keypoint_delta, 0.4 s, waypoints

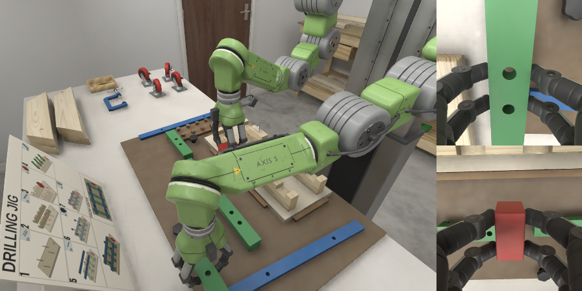R 23 446 580, 0 100 0, 52 0 -85, 21, tips 19 -17 146, 18 20 146, -18 19 146, -18 -18 146. L -39 532 265, 0 100 0, 85 0 52, 31, tips 18 23 145, 18 -24 146, -18 -24 146, -18 23 146. Base. Camera 1481, -1 61 79, 100 1 0

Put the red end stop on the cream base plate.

R501500497506500488491500511t500531483i500457474m500458474r500541475 L500501496488500494513500510t500470486i500542477m500541478r500459477 B486479500
